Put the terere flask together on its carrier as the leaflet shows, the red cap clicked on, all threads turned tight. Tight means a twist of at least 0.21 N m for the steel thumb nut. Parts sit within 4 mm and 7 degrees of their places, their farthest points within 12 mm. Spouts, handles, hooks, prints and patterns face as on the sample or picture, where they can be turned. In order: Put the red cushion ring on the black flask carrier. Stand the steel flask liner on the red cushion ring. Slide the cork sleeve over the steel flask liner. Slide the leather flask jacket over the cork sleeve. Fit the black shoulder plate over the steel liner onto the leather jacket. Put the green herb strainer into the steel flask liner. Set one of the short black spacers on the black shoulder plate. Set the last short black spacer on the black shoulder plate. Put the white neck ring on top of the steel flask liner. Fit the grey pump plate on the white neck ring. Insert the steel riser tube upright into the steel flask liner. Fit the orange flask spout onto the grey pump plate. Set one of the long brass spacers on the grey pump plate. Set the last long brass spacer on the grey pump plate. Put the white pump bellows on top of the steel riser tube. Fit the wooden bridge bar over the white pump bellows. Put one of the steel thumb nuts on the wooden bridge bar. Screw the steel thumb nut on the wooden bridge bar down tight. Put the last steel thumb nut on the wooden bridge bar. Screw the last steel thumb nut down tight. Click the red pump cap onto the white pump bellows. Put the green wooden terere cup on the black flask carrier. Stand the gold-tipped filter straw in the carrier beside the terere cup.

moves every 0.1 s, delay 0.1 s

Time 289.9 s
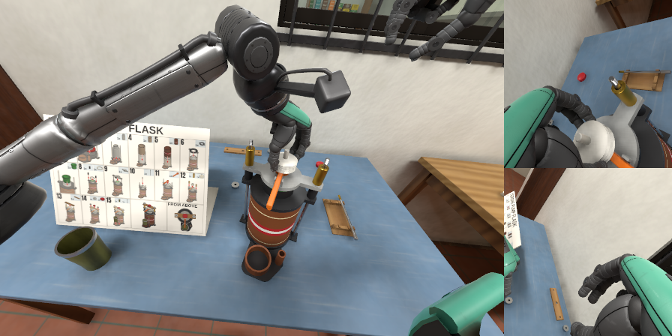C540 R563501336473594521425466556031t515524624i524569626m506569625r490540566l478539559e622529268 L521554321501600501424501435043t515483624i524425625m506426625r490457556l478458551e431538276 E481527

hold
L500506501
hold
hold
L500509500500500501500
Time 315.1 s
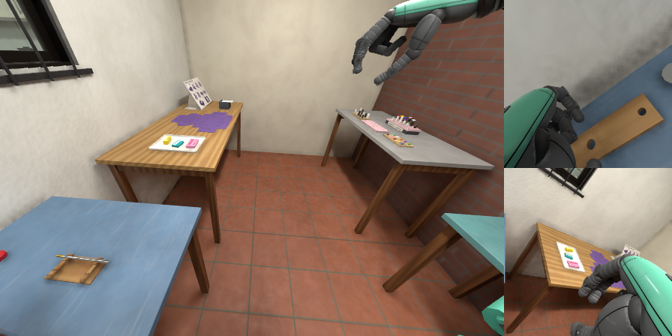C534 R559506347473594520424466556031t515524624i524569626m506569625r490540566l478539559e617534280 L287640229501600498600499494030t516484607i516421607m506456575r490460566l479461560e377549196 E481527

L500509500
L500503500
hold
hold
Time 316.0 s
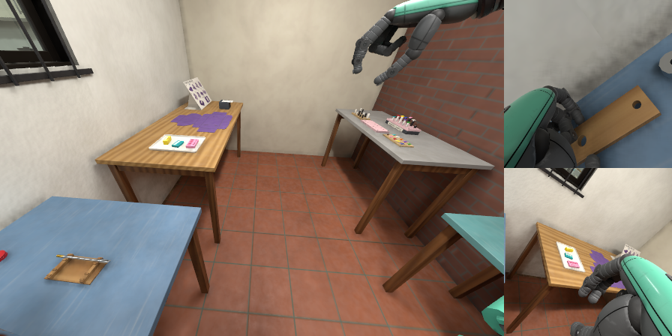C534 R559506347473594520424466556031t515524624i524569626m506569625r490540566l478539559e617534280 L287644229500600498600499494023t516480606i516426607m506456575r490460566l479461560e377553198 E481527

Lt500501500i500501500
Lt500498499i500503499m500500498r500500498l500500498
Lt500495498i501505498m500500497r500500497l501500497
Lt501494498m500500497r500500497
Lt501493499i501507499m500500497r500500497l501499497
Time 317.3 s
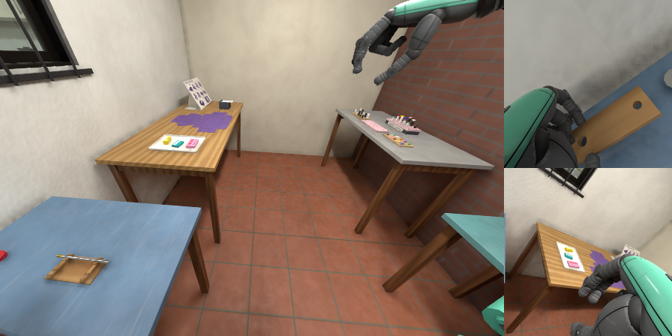C534 R559506347473594520424466556031t515524624i524569626m506569625r490540566l478539559e617534280 L287635230500600498600499494021t517479607i517428607m506456565r490459557l479460552e377547194 E481527

Lm500499498r500499499l500499499
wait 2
Lr499498499
L500498500
L500489500
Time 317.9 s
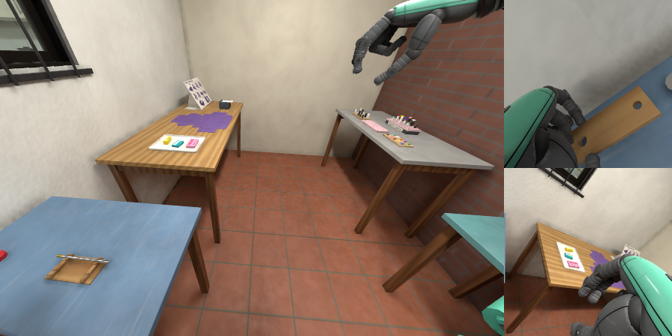C534 R559506347473594520424466556031t515524624i524569626m506569625r490540566l478539559e617534280 L287634230501600498600499494022t517479607i517428607m506455563r490458556l478458551e377546193 E481527

L500477500
L500461499
L501449499
L501440499
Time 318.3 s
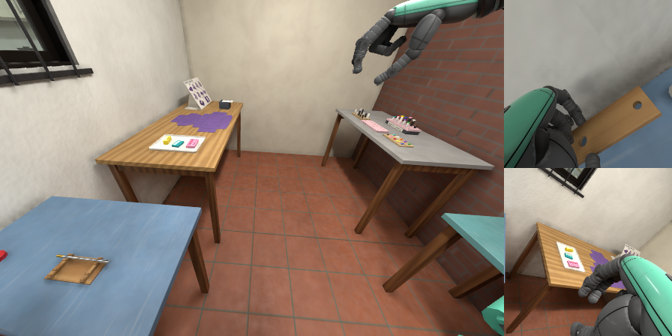C534 R559506347473594520424466556031t515524624i524569626m506569625r490540566l478539559e617534280 L287625230501600498600499494022t517479607i517428607m506455563r490457556l478458551e378541189 E481527

L500438500
L500438500
L500438500
L500438499
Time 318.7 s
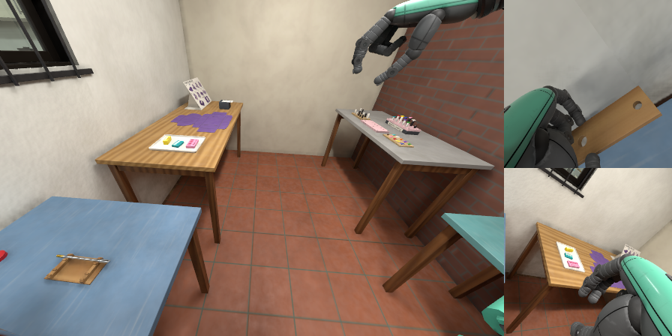C534 R559506347473594520424466556031t515524624i524569626m506569625r490540566l478539559e617534280 L287600230500600498600500494022t517479607i517428607m506455563r490457556l478458551e380531183 E481527

L500438499e503496495
L501440500e500501499
L500444500e498502504
L500457500
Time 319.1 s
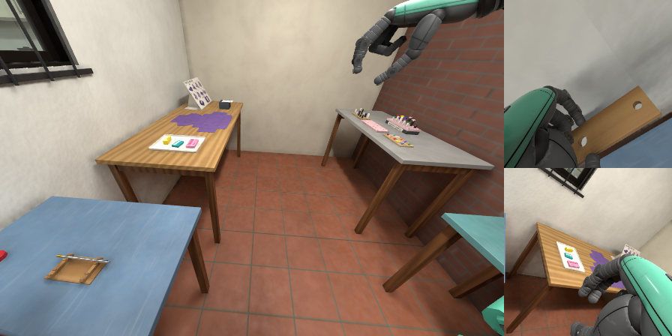C534 R559506347473594520424466556031t515524624i524569626m506569625r490540566l478539559e617534280 L287574230500600498600500494022t517479607i517428607m506455563r490457556l478458551e381529180 E481527

L500471499
L500485500
hold
hold
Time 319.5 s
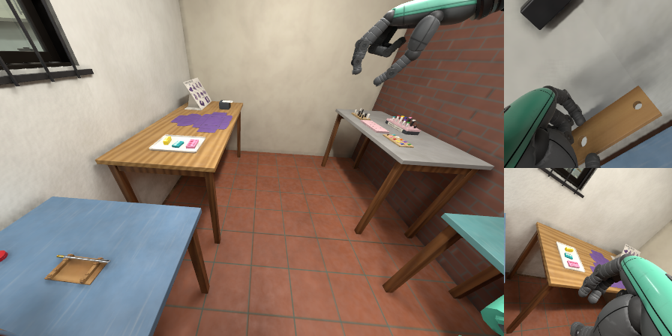C534 R559506347473594520424466556031t515524624i524569626m506569625r490540566l478539559e617534280 L287560230501600498600499494022t517479607i517428607m506455563r490457556l478458551e380530183 E481527

hold
hold
hold
B497502508
B491506524
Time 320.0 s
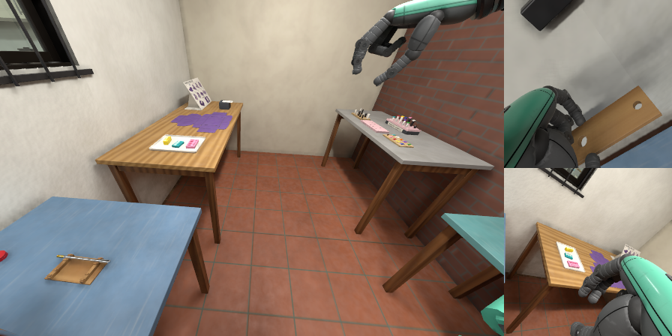C534 R559506347473594520424466556031t515524624i524569626m506569625r490540566l478539559e617534280 L287560230501600498600499494022t517479607i517428607m506455563r490457556l478458551e380530183 E481527

B484510541
B479513554
B475515564
B473515570
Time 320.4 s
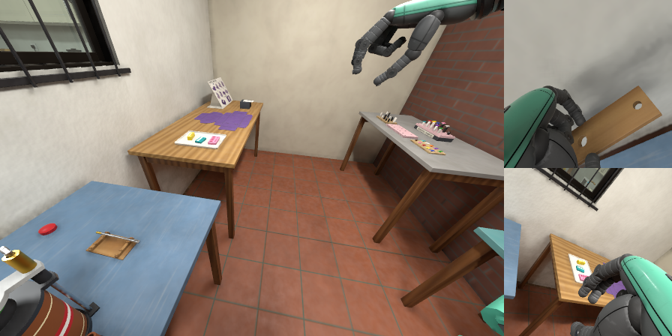C534 R559506347472594520424466556031t515524624i524569626m506569625r490540566l478539559e619534278 L287560230501600498600499495022t517479607i517428607m506455563r490457556l478458551e380530187 E481527

B473515570
B475514565
B479512555
B484509542
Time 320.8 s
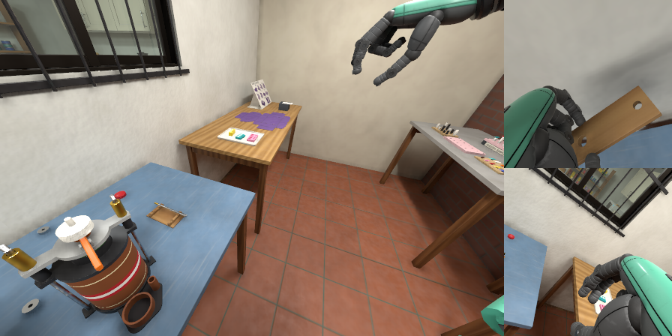C534 R559506347473594520424466556031t515524624i524569626m506569625r490540566l478539559e619534279 L287560230501600498600499494022t517479607i517428607m506455563r490457556l478458551e380530187 E481527

B490506526
B497503511
hold
hold
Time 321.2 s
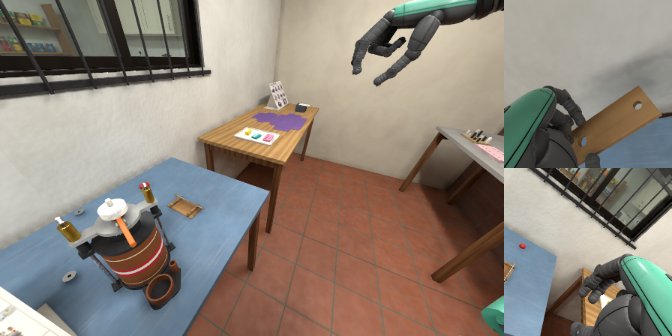C534 R559506347473594521424466556031t515524624i524569626m506569625r490540566l478539559e617534280 L287560230501600499600499494022t516479607i517428607m506455563r490457556l478458551e380530183 E481527

hold
hold
L509499503500501500500
L520499512500503500500
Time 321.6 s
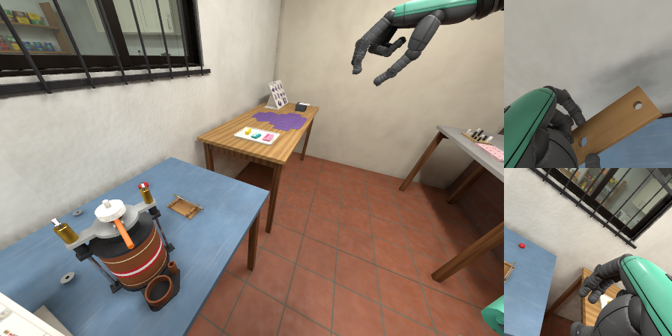C534 R559506347473594520424466556031t515524624i524569626m506569625r490540566l478539559e617534280 L287560230501600498600499494022t516479607i517428607m506455563r490457556l478458551e380530183 E481527

L534498521500505500500
L545499527500506500500
L551499531500506500500
L553499532501507499500
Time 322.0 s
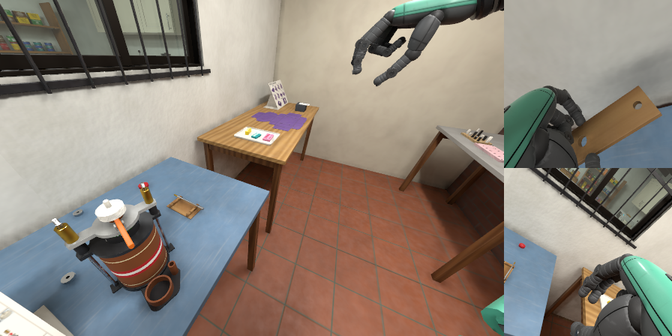C534 R559506347473594520424466556031t515524624i524569626m506569625r490540566l478539559e617534280 L302560239500600498599500487022t516479607i517428607m506455563r490457556l478458551e384525176 E481527

L553499533501508499500
L553500534500508499500
L553499534500507499500
L553499535500507499500
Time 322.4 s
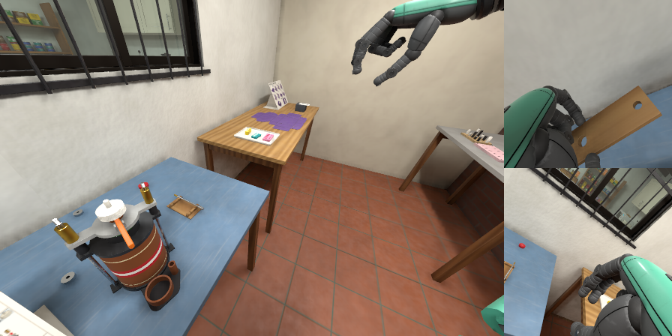C534 R559506347473594520424466556031t515524624i524569626m506569625r490540566l478539559e617534280 L325560253500600498597500477022t516479607i517428607m506455563r490457556l478458551e387522172 E481527

L553499535501508499500t502493498
L552499535501508499500
L552499535500507500500
L552500535500507500500
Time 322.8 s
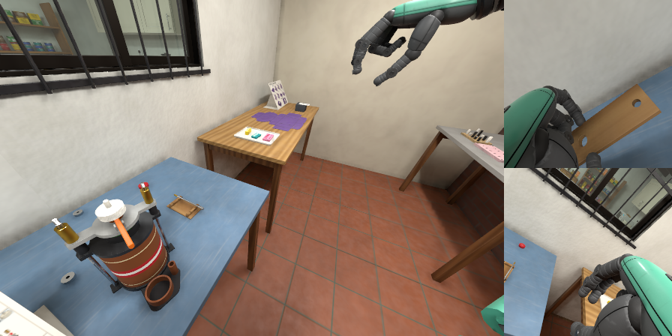C534 R559506347473594520424466556031t515524624i524569626m506569625r490540566l478539559e617534280 L347560268500600499594500467022t518479607i517428607m506455563r490457556l478458551e385523175 E481527

L552500535500508499500
L551500535500508499500
L551500535500507499500
L551500535500507499500e488539555
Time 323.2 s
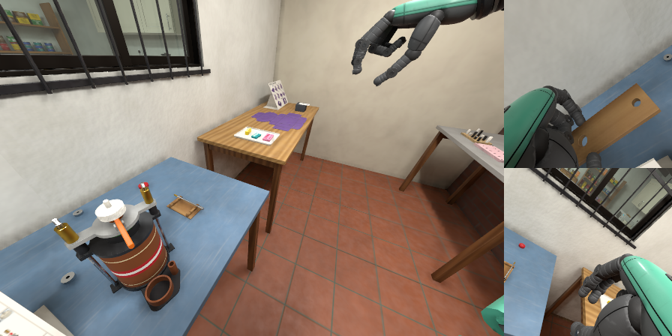C534 R559506347473594520424466556031t515524624i524569626m506569625r490540566l478539559e617534280 L369560282500600499590500456022t518479607i517428607m506455563r490457556l478458551e378533188 E481527

L552500535500508500500
L552500535500508500500
L552501535500508499500e505513557
L552501536500508500500t499493498e507496551
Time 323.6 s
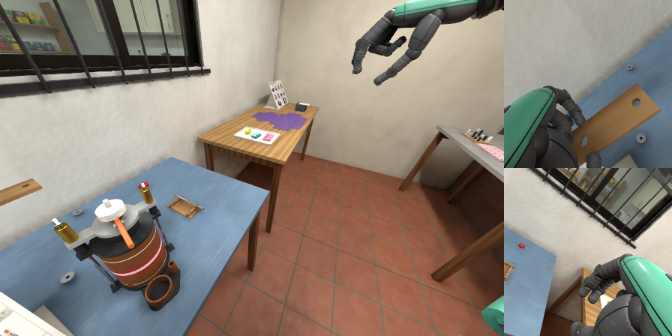C534 R559506347473594520424466556031t515524624i524569626m506569625r490540566l478539559e617534280 L391560297500600499585499447022t518479607i517428607m506455563r490457556l478458551e376547212 E481527

L552501535500507500500e509485547
L552502535500507500500e511479544
L549505534500507499500e514479541
L544508531500507499500e515480535
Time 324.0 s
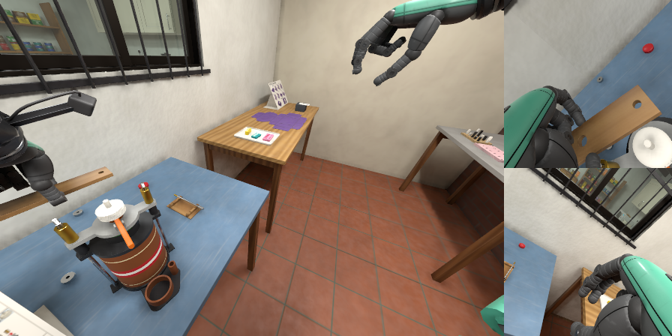C534 R559506347473594520424466556031t515524624i524569626m506569625r490540566l478539559e617534280 L412561312499600499579500438022t517479607i517428607m506455563r490457556l478458551e380543234 E481527

L530514521500505499500e510490521
L514519509e505501509
L503514502
hold
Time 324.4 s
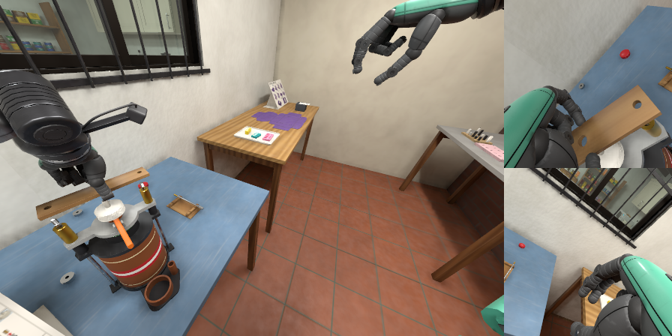C534 R559506347473594520424466556031t515524624i524569626m506569625r490540566l478539559e616534280 L423568319500600498575499434022t517479607i517428607m506455563r490457556l478458551e384538244 E481527

L499500499501500500500
hold
hold
hold
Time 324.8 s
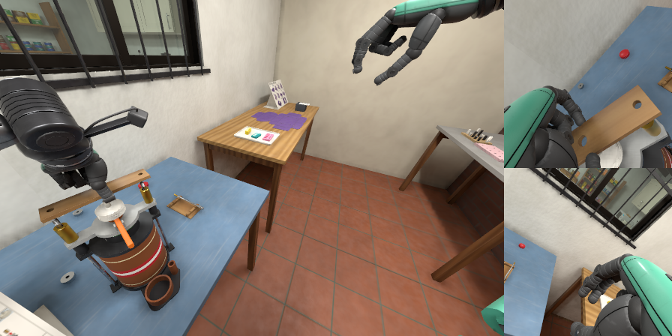C534 R559506347472594520424466556031t515524624i524569626m506569625r490540566l478539559e616534280 L423568319500600499575499434022t517479607i517428607m506455563r490457556l478458551e384539243 E481527

L500499500
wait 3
L500504498500501501500
L500510497
L500511497
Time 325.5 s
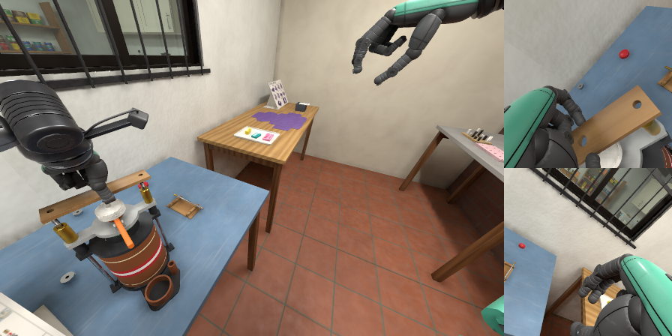C534 R559506347473594520424466556031t515524624i524569626m506569625r490540566l478539559e617534280 L423569319499600499575500433022t517479607i517428607m506455563r490457556l478458551e384539243 E481527

L500509499
L500505500499500500500
hold
hold
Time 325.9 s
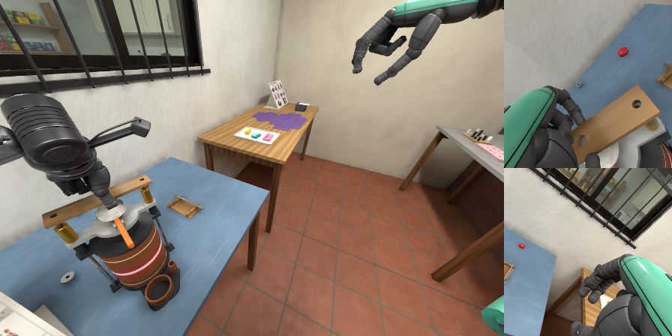C534 R559506347472594521424466556031t515524624i524569626m506569625r490540566l478539559e616534280 L423572319499600499575500433022t517479606i517428607m506455563r490457556l478458551e383541243 E481527

hold
L500498499500500500500
L500495499
L500495500
hold
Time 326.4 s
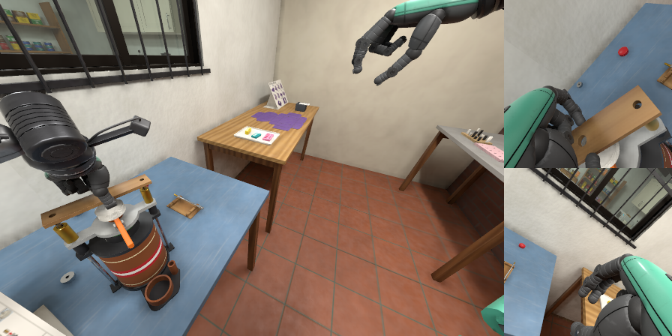C534 R559506347473594520424466556031t515524624i524569626m506569625r490540566l478539559e617534280 L423571318499600499575500433022t517479606i517428607m506455563r490457556l478458551e384540243 E481527

hold
L500499500
hold
L499501499501500499500
L498503498
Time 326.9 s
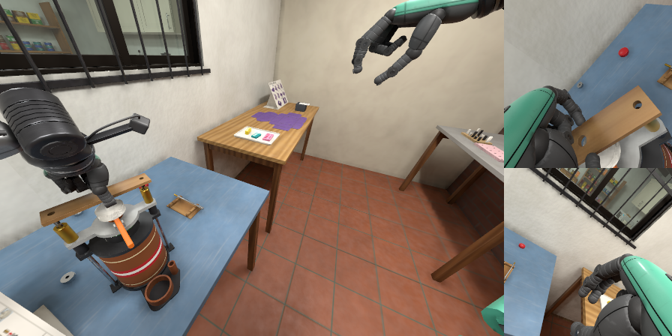C534 R559506347473594520424466556031t515524624i524569626m506569625r490540566l478539559e617534280 L423570319499600499575500433022t517479606i517428607m506455563r490457556l478458551e384540243 E481527

L498504498
L499505499
hold
hold
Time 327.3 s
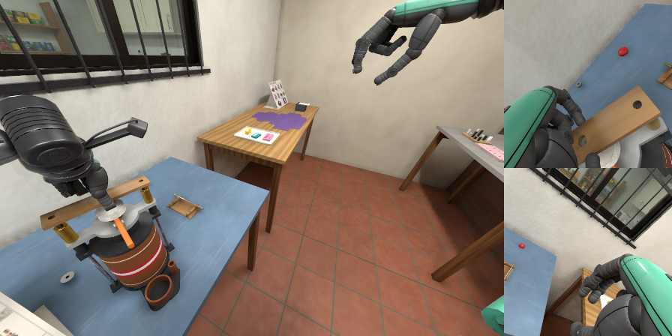C534 R559506347473594520424466556031t515524624i524569626m506569625r490540566l478539559e617534280 L423572318500600499575500433022t517479606i517428607m506455563r490457556l478458551e383541241 E481527

L500500500
hold
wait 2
L500505500501500500500
L500509499
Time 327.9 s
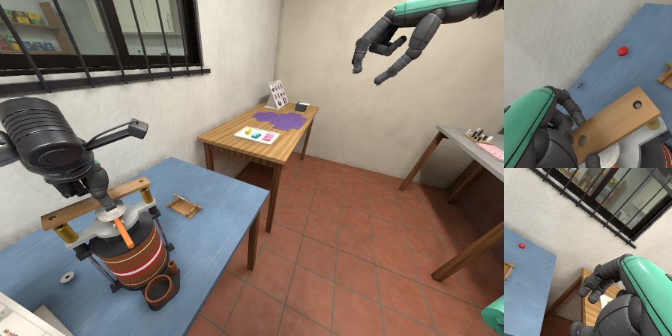C534 R559506347473594520424466556031t515524624i524569626m506569625r490540566l478539559e617534280 L423573318500600500575500433022t517479606i517428607m506455563r490457556l478458551e383541241 E481527

L500508499
hold
hold
hold
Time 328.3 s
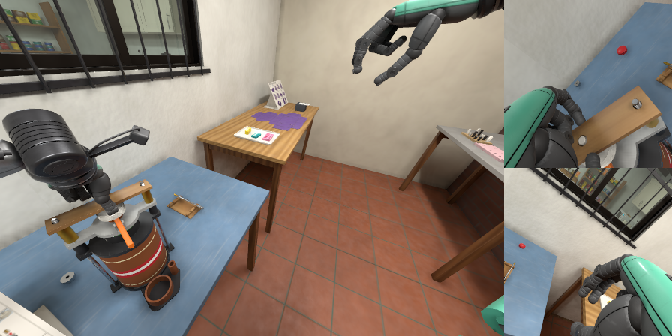C534 R559506347473594520424466556031t515524624i524569626m506569625r490540566l478539559e617534280 L423575318500600500575500433022t517479606i517428607m506455563r490457556l478458551e383542241 E481527

L500501500
L500503500
L500503500
hold
hold
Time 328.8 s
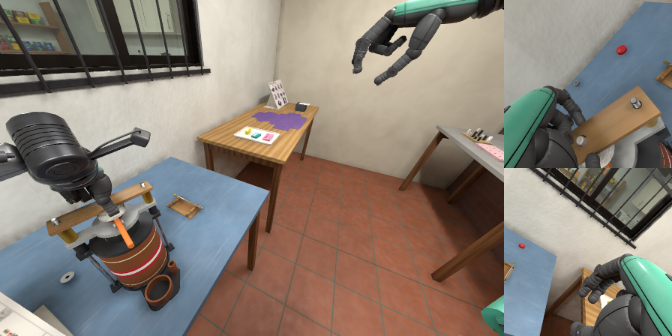C534 R559506347473594520424466556031t515524624i524569626m506569625r490540566l478539559e617534280 L423577318500600500575500433022t517479606i517428607m506455563r490457556l478458551e383543240 E481527

hold
Lt500497500i500504499
Lt500499500i500501500
Lt500501500i500499500
Lt500502500i500498500
Lt499503500i500498500
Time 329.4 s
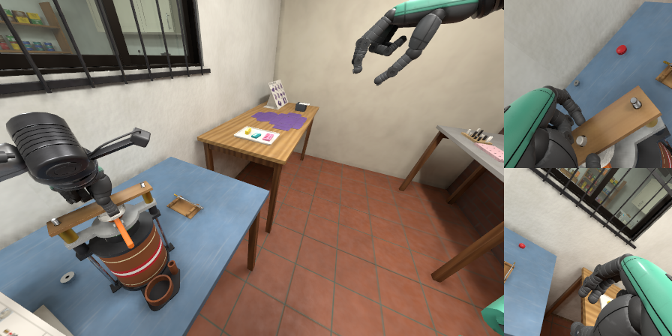C534 R559506347473594520424466556031t515524624i524569626m506569625r490540566l478539559e617534280 L423577318500600500575500433023t517480607i516427608m506455563r490457556l478458551e383543240 E481527

Lt498503500i500497500
Lt499506502i499494502m500501504r500502504l501502502
Lm500502507r500501503l501503503
Lt500503502m500501508r500502507l500502505
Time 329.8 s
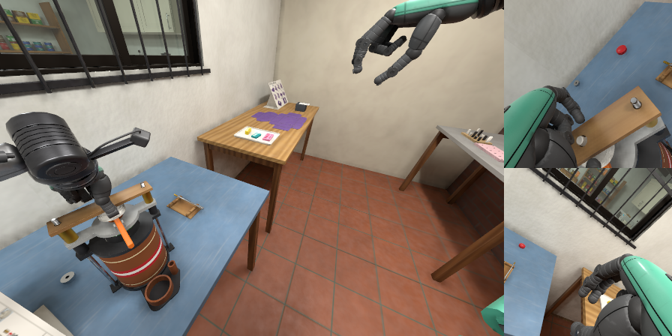C534 R559506347473594520424466556031t515524624i524569626m506569625r490540566l478539559e617534280 L423576318500600500575500433031t515485608i516422609m506456565r490458558l478460552e383543241 E481527

Lm500500506
L500495500m500499504r500500504l501500503
L500485500m500500503r500500502l501500502
L500477500r500500502
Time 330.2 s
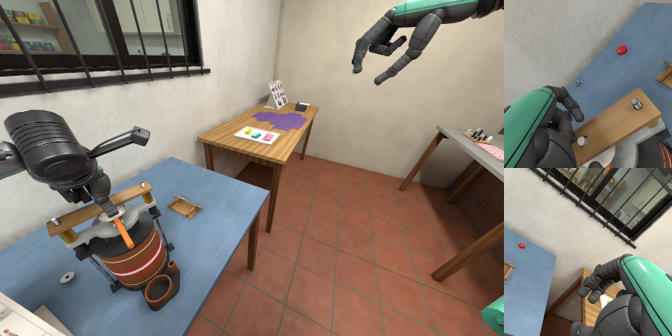C534 R559506347473594520424466556031t515524624i524569626m506569625r490540566l478539559e617534280 L423575318500600500575500433033t515487609i516420610m506456573r490459564l479461557e383543241 E481527

L501475499l500500502e501488503
L500481499r500500502
L500490500
hold
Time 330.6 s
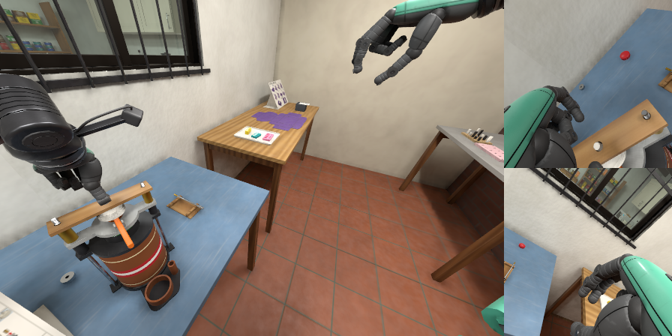C534 R559506347473594520424466556031t515524624i524569626m506569625r490540566l478539559e616534280 L422566318500600500575500433033t515487609i516420610m506457574r490459566l478461559e383539242 E481527

hold
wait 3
L500501499
hold
hold
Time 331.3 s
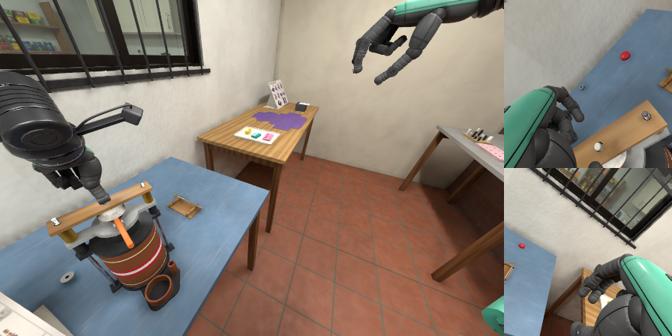C534 R559506347473594520424466556031t515524624i524569626m506569625r490540566l478539559e617534280 L423566318500600500575500433033t515487609i516420610m506457574r490459566l478461559e383538242 E481527

hold
Lt500500501i500499502m500500501
Lt501504507i501493509m499499512
Lt502512513i502484514m498489532
Lt498520512i506480511m499460546
Lt499520506i506484505m501441536
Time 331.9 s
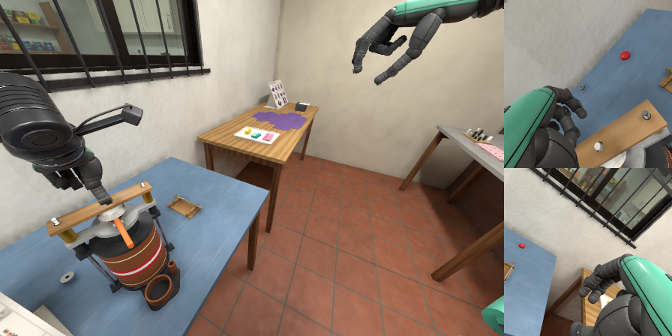C534 R559506347473594520424466556031t515524624i524569626m506569625r490540566l478539559e617534280 L423566318500600500575500433051t517495620i517406622m505452599r490459566l478461559e383539242 E481527

Lt501513501i506492501m502457516
Lt500505499m501475501
Lm500490499
Lt499501500
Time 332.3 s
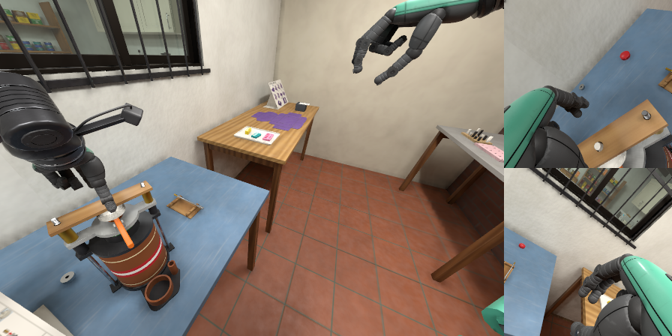C534 R559506347473594520424466556031t515524624i524569626m506569625r490540566l478539559e617534280 L423566318500600500575500433096t516511623i524395625m506398625r490459566l478461559e383539242 E481527

hold
hold
L493491498500495500500t500496501i500504500m500505500
L484481496500488500500t500491501i500509500m500510500e501486500
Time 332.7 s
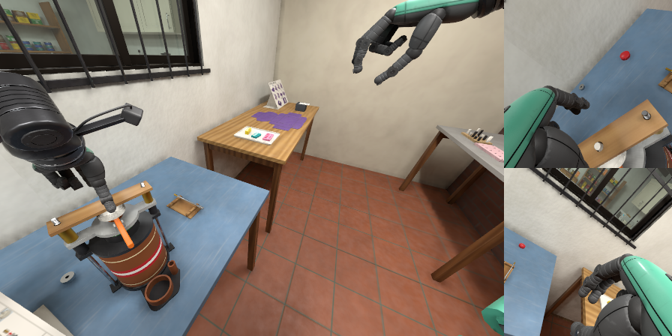C534 R559506347473594520424466556031t515524624i524569626m506569625r490540566l478539559e617534280 L422566318500600500575500434096t515512623i524396625m506394625r490459566l478461559e383539242 E481527

L471472494500479500500t500486501i500510500m500512500e499471494
L459469491500472500500t500488501i500507499m500512500e498462488
L447477488500469500500i500508499m500512500e496466482
L440491486500468500500i500511499m500512500e497474479
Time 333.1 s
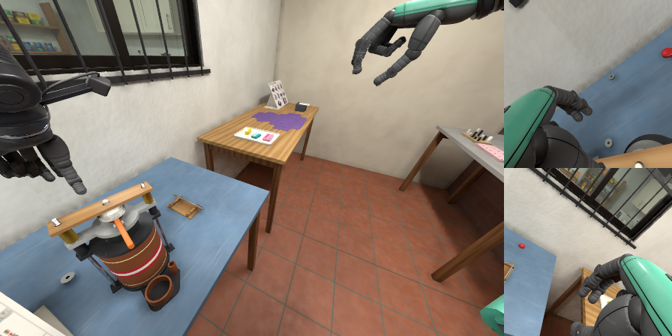C534 R559506347472594520424466556031t515524624i524569626m506569625r490540566l478539559e617534280 L408555315500600501592500462073t515497627i524409626m506409625r490459566l478461559e383529239 E481527

L440504487500467500500t500498498i500512500m500510500e498479482
L447516488500467500500t500492499i500506500m500505500e500486490
L464535492499467500500t500490499i500503500m500503500e503491501
L480553495499468500500t500499500i500502500m500502500e506495512
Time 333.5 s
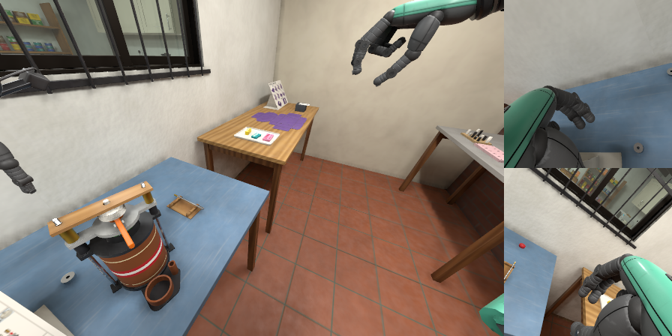C534 R559506347473594520424466556031t515524624i524569626m506569625r490540566l478539559e617534280 L385559310500600501600500509056t515491624i524420625m506420625r490459566l478461559e382520232 E481527

L489562497499468501500t500496500i500505500m500505499r500500498l501500499e507504520
L492564497500468501500t500496500i500501500m501500500r500501500l501500500e506515524
L492565497500469500500t500494500i500501500m500501500r500501500e505523522
L492565496500469500500t500498500i500498500m500498500r500500501l500500501e506528523
